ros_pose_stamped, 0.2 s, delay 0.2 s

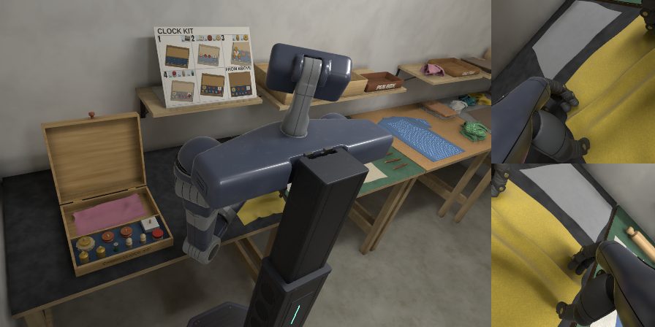R 352 -327 26, 1 1 -100, 99 12 1, 51, tips 15 14 124, 24 80 125, 6 81 125, -10 40 66, -22 39 60. L 364 -129 28, 1 0 -100, -98 19 -1, 50, tips 15 -15 124, 24 -81 126, 6 -80 125, -10 -40 66, -21 -39 59. Base. Camera -476 520 996, 64 -50 -59, -52 -84 15
right_pose: {position: {x: 0.3523, y: -0.3275, z: 0.0264}, orientation: {x: 0.663, y: 0.749, z: 0.007, w: 0.002}}
right_gripper: {position: 0.0514}
right_thumb: {thumb_x: 0.0153, thumb_y: 0.0141, thumb_z: 0.1243}
right_index: {index_x: 0.0239, index_y: 0.0804, index_z: 0.1252}
right_middle: {middle_x: 0.0064, middle_y: 0.0805, middle_z: 0.1249}
right_ring: {ring_x: -0.0100, ring_y: 0.0400, ring_z: 0.0660}
right_little: {little_x: -0.0217, little_y: 0.0388, little_z: 0.0596}
left_pose: {position: {x: 0.3636, y: -0.1290, z: 0.0277}, orientation: {x: -0.637, y: 0.771, z: -0.004, w: 0.004}}
left_gripper: {position: 0.0503}
left_thumb: {thumb_x: 0.0153, thumb_y: -0.0149, thumb_z: 0.1244}
left_index: {index_x: 0.0237, index_y: -0.0806, index_z: 0.1257}
left_middle: {middle_x: 0.0060, middle_y: -0.0797, middle_z: 0.1254}
left_ring: {ring_x: -0.0098, ring_y: -0.0399, ring_z: 0.0657}
left_little: {little_x: -0.0213, little_y: -0.0388, little_z: 0.0594}
base: {forward: 0.0000, left: 0.0000, turn_left: 0.000}

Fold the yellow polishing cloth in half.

right_pose: {position: {x: 0.3562, y: -0.3273, z: 0.0240}, orientation: {x: 0.663, y: 0.749, z: 0.007, w: 0.002}}
right_gripper: {position: 0.0521}
right_thumb: {thumb_x: 0.0154, thumb_y: 0.0132, thumb_z: 0.1243}
right_index: {index_x: 0.0240, index_y: 0.0799, index_z: 0.1255}
right_middle: {middle_x: 0.0064, middle_y: 0.0803, middle_z: 0.1250}
right_ring: {ring_x: -0.0105, ring_y: 0.0399, ring_z: 0.0663}
right_little: {little_x: -0.0215, little_y: 0.0387, little_z: 0.0595}
left_pose: {position: {x: 0.3673, y: -0.1287, z: 0.0246}, orientation: {x: -0.637, y: 0.771, z: -0.004, w: 0.004}}
left_gripper: {position: 0.0520}
left_thumb: {thumb_x: 0.0154, thumb_y: -0.0134, thumb_z: 0.1244}
left_index: {index_x: 0.0237, index_y: -0.0805, index_z: 0.1257}
left_middle: {middle_x: 0.0060, middle_y: -0.0803, middle_z: 0.1252}
left_ring: {ring_x: -0.0098, ring_y: -0.0400, ring_z: 0.0659}
left_little: {little_x: -0.0210, little_y: -0.0389, little_z: 0.0596}
